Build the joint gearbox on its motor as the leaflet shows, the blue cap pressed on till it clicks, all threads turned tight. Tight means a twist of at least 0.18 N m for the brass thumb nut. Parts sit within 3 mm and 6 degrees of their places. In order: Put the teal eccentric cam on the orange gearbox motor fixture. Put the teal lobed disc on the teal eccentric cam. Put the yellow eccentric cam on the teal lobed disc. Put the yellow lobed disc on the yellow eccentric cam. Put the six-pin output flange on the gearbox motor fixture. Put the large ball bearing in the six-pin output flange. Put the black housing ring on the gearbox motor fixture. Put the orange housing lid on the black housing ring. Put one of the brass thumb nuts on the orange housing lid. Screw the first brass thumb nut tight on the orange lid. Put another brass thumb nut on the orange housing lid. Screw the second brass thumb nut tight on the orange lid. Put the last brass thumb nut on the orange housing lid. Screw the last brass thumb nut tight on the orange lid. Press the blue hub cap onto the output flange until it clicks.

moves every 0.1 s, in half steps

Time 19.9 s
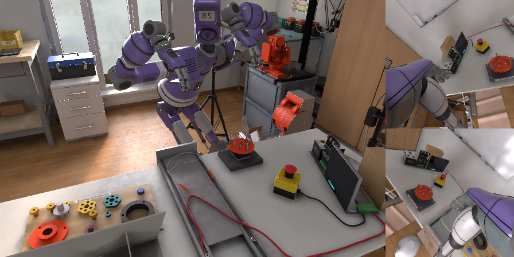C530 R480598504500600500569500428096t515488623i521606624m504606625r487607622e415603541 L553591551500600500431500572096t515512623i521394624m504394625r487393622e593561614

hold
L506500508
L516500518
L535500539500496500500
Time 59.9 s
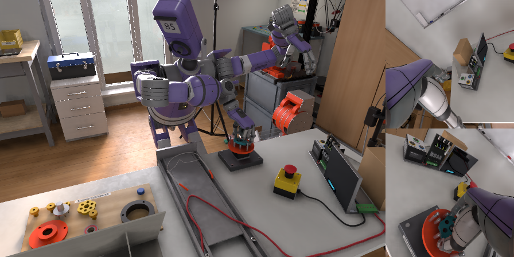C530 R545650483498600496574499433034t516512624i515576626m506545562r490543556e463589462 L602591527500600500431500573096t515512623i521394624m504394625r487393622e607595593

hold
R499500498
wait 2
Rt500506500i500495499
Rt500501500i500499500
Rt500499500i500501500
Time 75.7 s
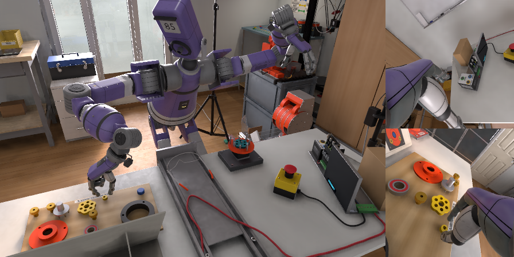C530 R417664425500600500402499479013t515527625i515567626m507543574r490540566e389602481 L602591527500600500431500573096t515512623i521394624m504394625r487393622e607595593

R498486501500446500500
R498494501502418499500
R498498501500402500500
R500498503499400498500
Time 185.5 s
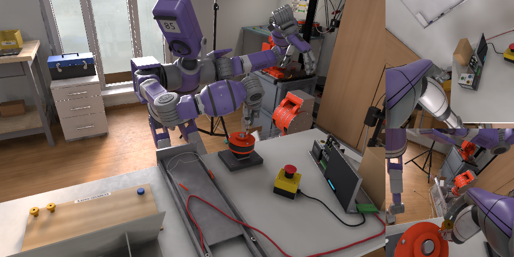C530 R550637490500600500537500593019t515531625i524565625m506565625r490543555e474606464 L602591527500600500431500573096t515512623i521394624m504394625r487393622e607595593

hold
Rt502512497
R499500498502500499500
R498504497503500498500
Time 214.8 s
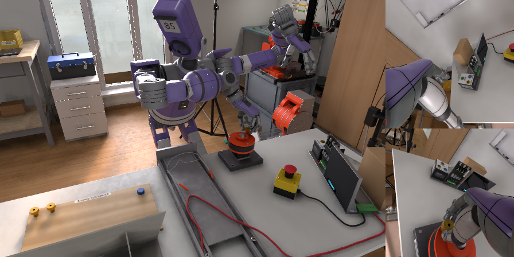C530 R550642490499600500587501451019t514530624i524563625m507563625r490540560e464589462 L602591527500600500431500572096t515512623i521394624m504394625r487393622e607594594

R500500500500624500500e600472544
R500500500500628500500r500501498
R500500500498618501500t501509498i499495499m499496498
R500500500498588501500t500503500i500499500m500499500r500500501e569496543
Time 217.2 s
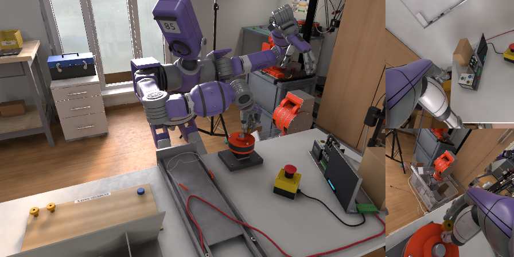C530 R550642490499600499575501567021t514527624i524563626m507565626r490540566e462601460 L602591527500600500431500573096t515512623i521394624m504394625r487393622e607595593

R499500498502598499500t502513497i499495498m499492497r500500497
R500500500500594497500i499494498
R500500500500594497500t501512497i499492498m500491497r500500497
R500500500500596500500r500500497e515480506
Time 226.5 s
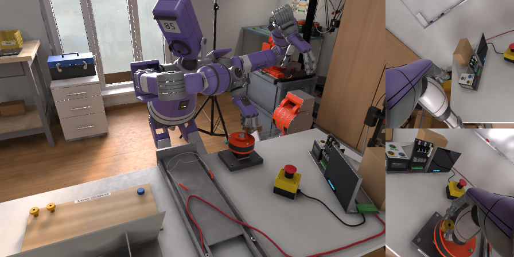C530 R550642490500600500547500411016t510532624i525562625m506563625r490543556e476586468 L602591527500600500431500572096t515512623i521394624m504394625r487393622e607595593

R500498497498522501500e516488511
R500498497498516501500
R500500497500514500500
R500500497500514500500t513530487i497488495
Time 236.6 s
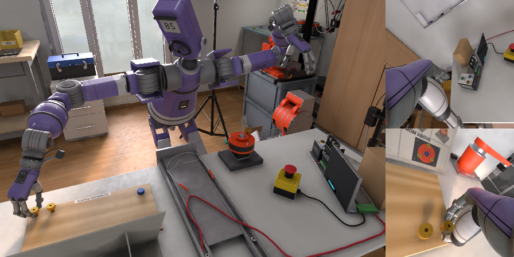C530 R366666407500600500469500405020t516528624i524563625m506563625r490541563e372608505 L602591527500600500431500573096t515512623i521394624m504394625r487393622e607595593

Rt500507498r500500497
hold
Rt500508499r500500497
hold
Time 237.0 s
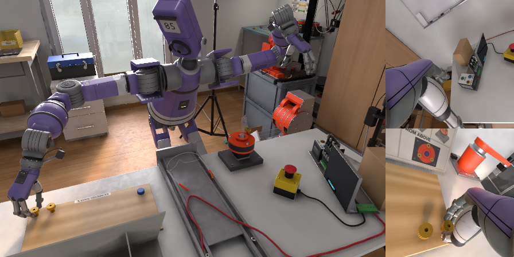C530 R366666407500600500469500405020t516528624i524563625m506563625r490541560e372608505 L602591527500600500431500573096t515512623i521394624m504394625r487393622e607595593

R500490500t500509498i499497499r500501497
R500474500
R502444499m500494498r500501498
R503408500r500501498
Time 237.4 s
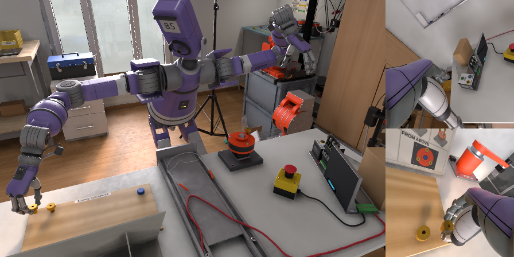C530 R366660407500600500469500405019t516528624i524563625m507563625r490542557e372607505 L602591527500600500431500573096t515512623i521394624m504394625r487393622e607595593

R512382506
R526370510t500510498m499494498r500501499
R552382518501490502500t500511497i499496499
R582412528501476502500
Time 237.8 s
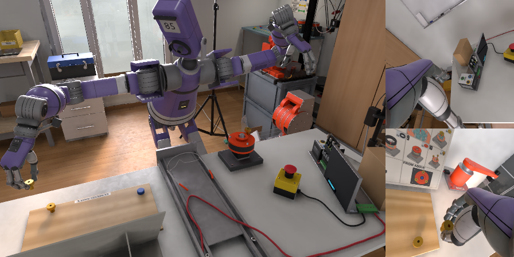C530 R372635409500600500471500404019t516529624i524563625m506563625r490543556e372605505 L602591527500600500431500572096t515512623i521394624m504394625r487393622e607595593

R608444538500462500500m500493497
R624474543500454500500e493506513
R628494545502448499500e495508509
R634502546503440500500e498506504
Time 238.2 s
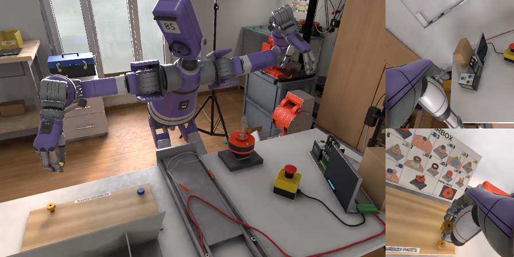C530 R396628417499600499502499400019t516529624i523563625m506563625r490543555e371606508 L602591527500600500431500572096t515512623i521394624m504394625r487393622e607595593

R632502547502436499500e500500497
R635502547502432499500e504496489
R635502547502430499500e508492478
R634502546502426499500t499510497i500496499e514488466
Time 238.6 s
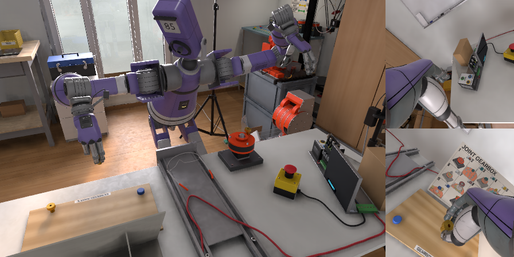C530 R422628427499600499546500411019t516529624i523563625m506563625r490543555e372606506 L602591527500600500431500573096t515512623i521394624m504394625r487393622e607595593

R634502546502424499500
R635502547502422499500
R632502547502422499500
R634502546503420498500e547476430
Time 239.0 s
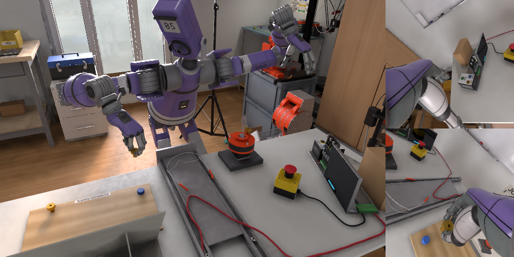C530 R449628436499600499585501448019t515528624i524562625m506563625r490543555e377602495 L602591527500600500431500572096t515512623i521394624m504394625r487393622e607595593

R634502546503420498500e560472424
R634502546502422499500e573474418
R634502548502424499500e583478418
R634500548502424499500e602478416
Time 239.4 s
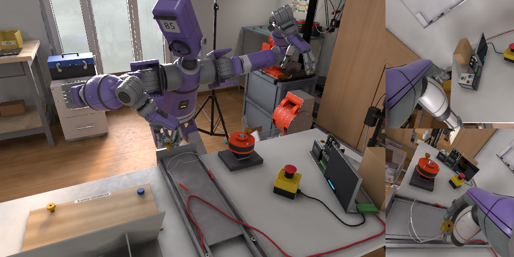C530 R477628446499600500600501501019t515528624i524562625m506563625r490543555e392597479 L602591527500600500431500572096t515512623i521394624m504394625r487393622e607595593

R631500545502428499500e614480422
R632502547500430500500e625486429
R632500547499434498500e639488438
R632500547499436498500e644494451
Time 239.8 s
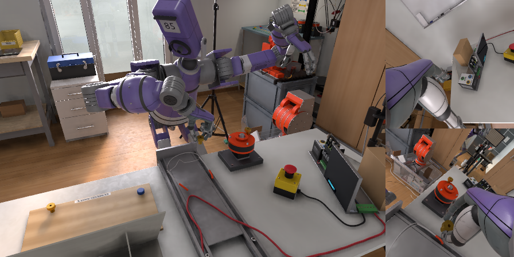C530 R504628455499600500587501550019t515528624i524562625m506563625r490543555e417593464 L602591527500600500431500573096t515512623i521394624m504394625r487393622e607594593

R630502546502442499500e651498467
R632500547502446499500e658498482
R625502545500454500500e653498498
R621508543499462498500e648498512
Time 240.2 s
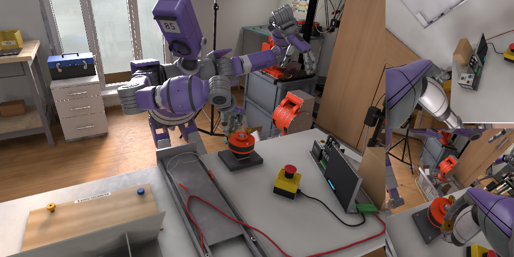C530 R531628464499600501561500579019t515528624i524562625m506563625r490543555e449593459 L602591526500600500431500572096t515512623i521394624m504394625r487393622e607595593

R599518537499474498500
R571532526499486498500
R541538514
R516532505
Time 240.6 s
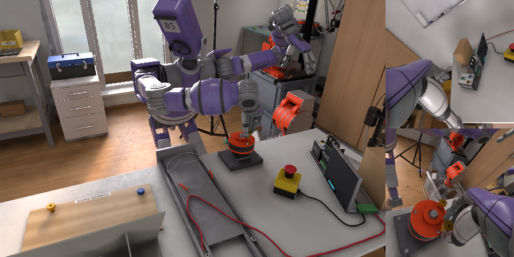C530 R547634470499600500550500587019t515528624i524562625m506563625r490543555e468596463 L602591527500600500431500572096t515512623i521394624m504394625r487393622e607595593

R503520500
R500510500
hold
hold
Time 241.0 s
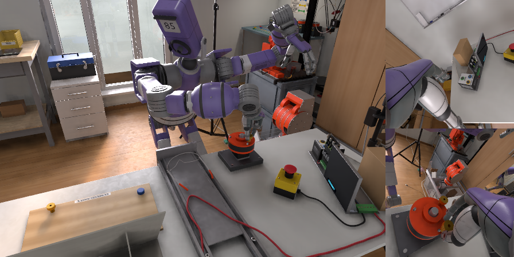C530 R547637470500600500551500586019t515528624i524562625m506563625r490543555e468597462 L602591527500600500431500573096t515512623i521394624m504394625r487393622e607595593

hold
R497500500
R496504501498500497500
R495506504498500494500
R495508504499500493500t501510498i499498500m500492497
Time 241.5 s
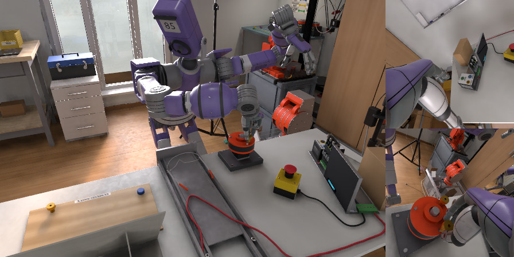C530 R547638471502600499551500586019t515528624i524562625m506563625r490543555e466598462 L602591527500600500431500573096t515512623i521394624m504394625r487393622e607595593

R495508504499500496500
R498508501
R500510500
R500510500
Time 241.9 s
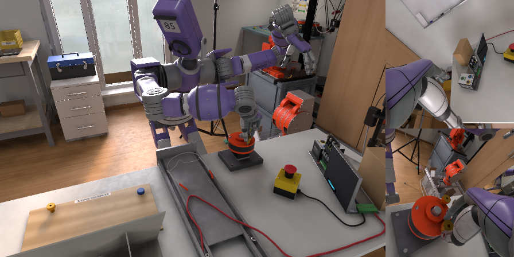C530 R547640471504600499551499586019t515528624i523563625m507562625r490543555e464599461 L602591527500600500431500572096t515512623i521394624m504394625r487393622e607595593

R500508500
hold
hold
R499500498501516504500t500511497i500496499m499491496e489490499
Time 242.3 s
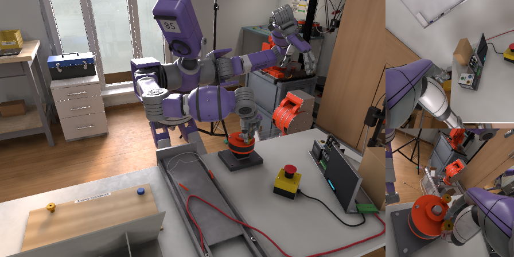C530 R547640471504600499551499586019t515529624i523563625m507563625r490543555e464600461 L602591527500600500431500572096t515512623i521394624m504394625r487393622e607595593

R500500497503534508500
R500500497503558508500
R500500497502576503500t501511497e443470491
R500500497500588500500e436446499
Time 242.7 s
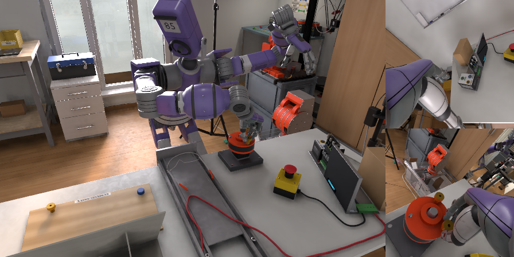C530 R547640471499600500579501562019t515529624i524563625m506563625r490543555e457596460 L602591527500600500431500573096t515512623i521394624m504394625r487393622e607595593

R499500498499592498500e448424508
R499500498499592498500
R499500498500586497500
R499500498500584497500
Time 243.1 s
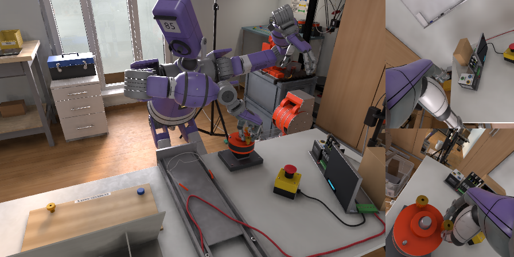C530 R547640471499600500600501503019t516529624i524563625m506562625r490543555e450580463 L602591527500600500431500573096t515512623i521394624m504394625r487393622e607595593

R497502500500582500500e516448523
R497502500500588500500e525494506
R499500498500594500500e539518498
R499500498500606500500
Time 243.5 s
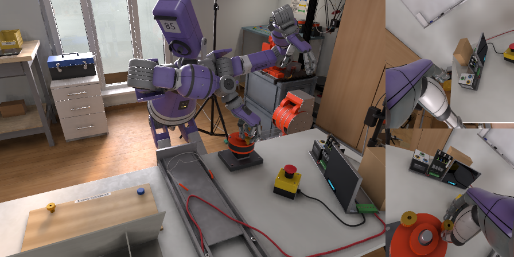C530 R547640471500600501583501444019t516529624i524563625m506563625r490543555e455575465 L602591527500600500431500572096t515512623i521394624m504394625r487393622e607595593

R500502500498616501500e589502520
R500500500498622501500
R500502500498626501500t498510498m500492497
R500500500498604501500t499505499i500498500m500496499
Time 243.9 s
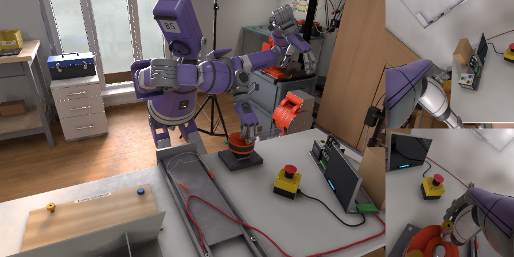C530 R547640471500600501513501401019t516528624i524562625m506562625r490543555e474576471 L602591527500600500431500573096t515512623i521394624m504394625r487393622e607595593

R498500501498572501500t500501500i500501500m500501500
R498502501498506501500t501500500i500502500m500501500e506512498
R499502498500436500500t501499500i500503500m500502500e450514468
R499500498500390500500t501498500i500503500m500502500
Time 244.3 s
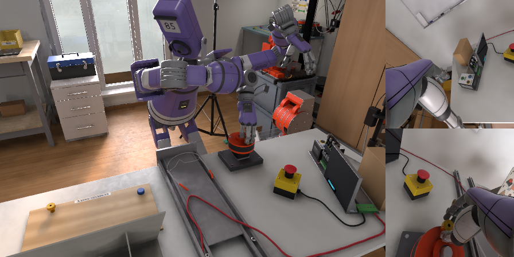C530 R547641471500600500503500400022t516527624i524564626m506564625r490543555e476578471 L602591527500600500431500573096t515512623i521394624m504394625r487393622e607595593

R499500498500376500500t500497500i500503500m500503500
R498500501500374500500e393524459
R498500501502380499500i500503500m500502500r500499503
R500498500502386499500t499500500m500502500r500498506
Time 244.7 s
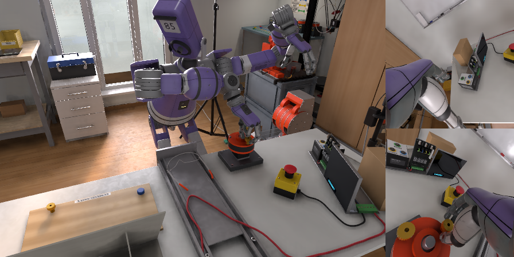C530 R547641471499600500577501437028t516524624i524568626m506567625r490543556e456583463 L602591527500600500431500573096t515512623i521394624m504394625r487393622e607595593

R502498499502394499500r500498508e447536483
R502498499500404497500i499500500
R502498499500406497500r500499504
R502498499502408499500e509582488
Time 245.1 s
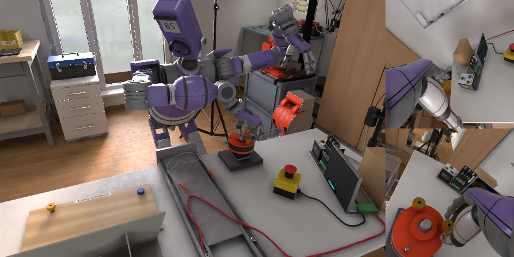C530 R547641471499600499600501503029t515525624i524569626m506569625r490541564e449591460 L602591527500600500431500573096t515512623i521394624m504394625r487393622e607595593

R502498499502404499500r500500502e535606493
R500502497502392499500e564594504
R500502500500388500500t500503500i500497500m500497500r500500501
R501500502500408500500t500505500i500494500m500495500
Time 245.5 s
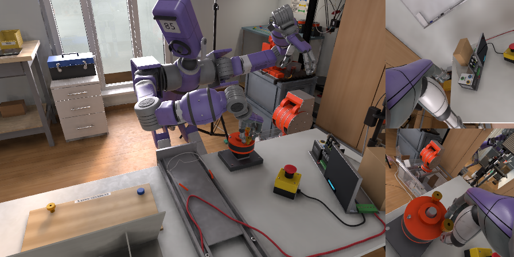C530 R547641470500600500573500569028t515525624i523568626m506568625r490540566e460608460 L602591526500600500431500572096t515512623i521394624m504394625r487393622e607595593

R501498502500448500500t500505500m500495500
R500500500498522501500t500505500i500494500m500495500
R500500500498584501500t500501500i500498500m500499500e434490483
R497500500500610500500t500506498i500497499m500498499r500500499
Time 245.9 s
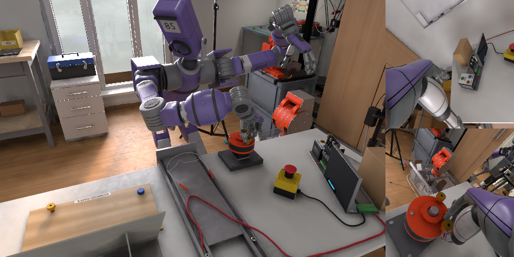C530 R547641471499600499576501565021t515528625i524564626m506564626r490540566e460608460 L602591527500600500431500573096t515512623i521394624m504394625r487393622e607595593

R499500498500610500500t502511497i499495498m500496498r500500497
R500502500500608500500t502513496i499493497m500493497e454458495
R500500500500602497500t502511497r500500497
R500500500500604497500t501512497i498492498m500492497r500500497e501472502
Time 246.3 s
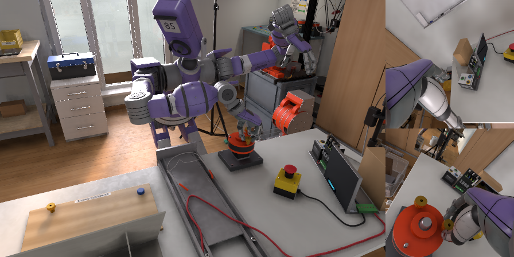C530 R547641471499600500600501494019t515530624i524563625m506564625r490540563e450600459 L602591527500600500431500573096t515512623i521394624m504394625r487393622e607595593

R500500500499606498500
R502500499500612500500r500500497
R502500499500620500500e580466519
R500500497500626500500m499493498r500501497
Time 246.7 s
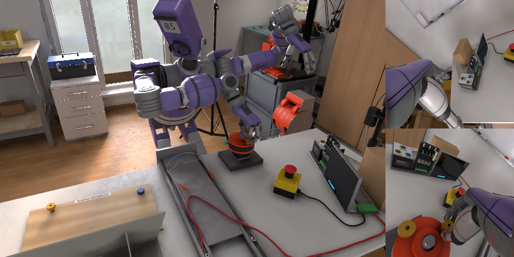C530 R547641471499600501566501425019t515530624i524563626m507563625r490540560e460595461 L602591527500600500431500573096t515512623i521394624m504394625r487393622e607595593

R500500500498624501500e603462539 Le500500503
R500500500498622501500t501511497i499495498m500495498e600432554
R497500500497594500500t500504499i500498499m500498499r500499500e572432551
R497500500497558500500t500499500i500501500m501501500r500499501e542448538
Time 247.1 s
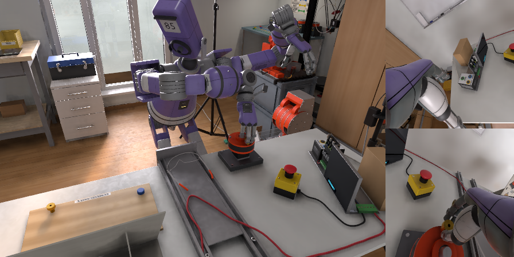C530 R547641471500600500491500400019t515529624i524563625m506563625r490541558e479585470 L602591527500600500431500572096t515512623i521394624m504394625r487393622e607595593

R499500498500484500500t500499500i500501500m500501500
R499500498501418502500t500498500i500502500m500502500r500500501
R499500498500384500500t500498500i500503500m500503500
R500500500500374500500t500497500i500504500m500504500
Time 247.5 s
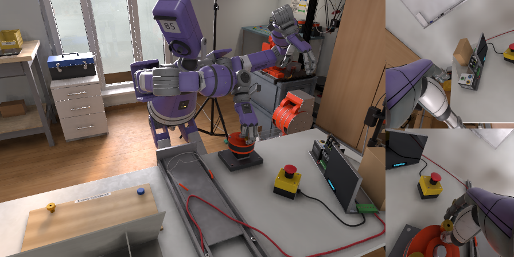C530 R547641471499600500529500404025t515526625i524565625m506566625r490540559e470582466 L602591527500600500431500573096t515512623i521394624m504394625r487393622e607595593

R501498502502372499500e392528462
R500498503502376499500t500499500i500502500r500500502
R498498501500384497500r500500504
R500500500500394497500r500500505
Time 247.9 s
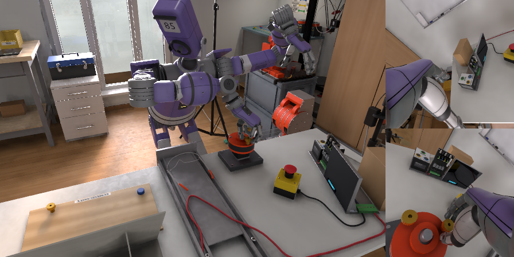C530 R546641471498600500592502460029t515524625i524568625m506568625r490540561e452589460 L602591527500600500431500573096t515512623i521394624m504394625r487393622e607595593

R502498499500400497500r500500504
R502498499502402499500r500500503
R502498499502404499500e526578495
R502500499502396499500e557590502
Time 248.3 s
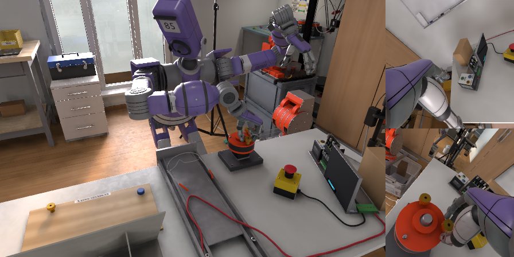C530 R547640471499600499596501528029t515524625i524569625m506568625r490540565e452600459 L602591527500600500431500572096t515512623i521394624m504394625r487393622e607595593

R500502500502384499500t500502500i500499500m500499500r500500501
R500500500502396499500t500506500i500495500m500495500
R501500502502430499500
R500500500498492501500t500506500i500495500m500495500
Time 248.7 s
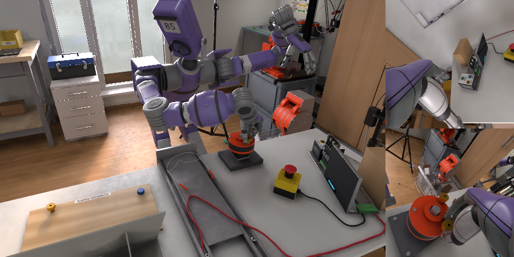C530 R547641471500600501557499582022t515528625i524565625m506565626r490540566e466609461 L602591527500600500431500572096t515512623i521394624m504394625r487393622e607595593

R500500500498564501500t499500500i500495500m500499500
R499500498498606501500t500505498i500499499m500498499e417486481
R499500498500610500500t502509497i499497498m500496498r500500498
R499500498499608498500t502514496i498495498m499493497r500500497
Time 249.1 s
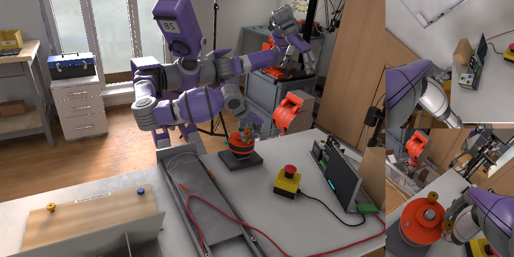C530 R547641471498600500592502538020t515530624i524564625m507565626r490540566e454607459 L602591527500600500431500573096t515512623i521394624m504394625r487393622e607595593

R500500500500604497500i498493498m499492497
R500498500500600497500r500500497
R502500499499604498500t501511497r500500497
R502500499500610500500
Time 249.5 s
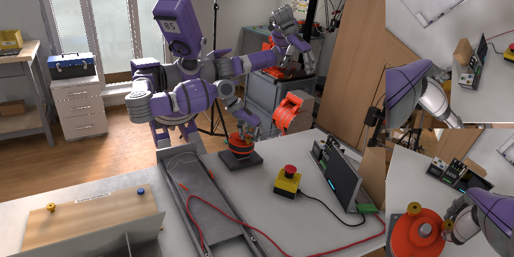C530 R547641471499600500594501466019t516530624i524564625m506564625r490540562e452600459 L602591527500600500431500572096t515512623i521394624m504394625r487393622e607595593

R502498499500616500500r500500497
R500500497499622498500
R500500497499626498500t500512497r500501497e601468533
R500500500500628500500e606430552
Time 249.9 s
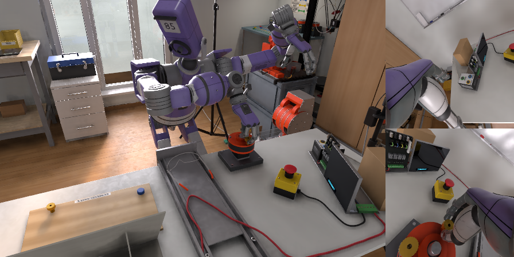C530 R547641471500600501537501407019t516529624i524563625m506563625r490541559e468595463 L602591527500600500431500572096t515512623i521394624m504394625r487393622e607595593

R500498500498608501500t500507498i500497499m500497499r500500499e587418557
R497498500497574502500t501500500i500501500m500501500r500499501e557436547
R497498500498542501500t501499500r500499502
R499498498500516500500t500499500i500502500m500502500
